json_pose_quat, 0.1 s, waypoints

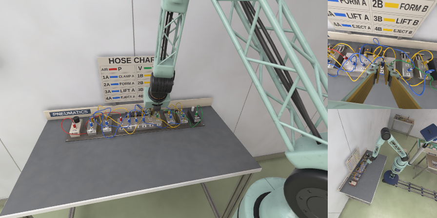R 269 -720 123, 1 -55 -84, -100 3 -3, 12. Base. Camera 434 107 721, -23 -80 -56, -97 25 5
{"arm": {"position": [0.269, -0.720, 0.123], "rotation": [0.195, 0.662, -0.692, 0.209], "gripper": 0.012}, "base": [0.000, 0.000, 0.000]}

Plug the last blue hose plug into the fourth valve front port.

{"arm": {"position": [0.270, -0.720, 0.106], "rotation": [0.209, 0.665, -0.684, 0.214], "gripper": 0.000}, "base": [0.000, 0.001, 0.000]}
